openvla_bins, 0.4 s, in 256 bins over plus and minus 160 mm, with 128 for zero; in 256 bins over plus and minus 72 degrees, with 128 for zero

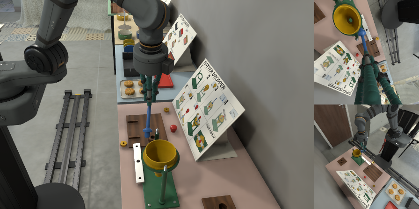R -25 -17 811, -4 71 71, -90 29 -33, 14. Base. Camera 1541, 5 -80 -60

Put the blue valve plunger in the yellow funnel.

149 151 68 165 142 132 0 128 128 128
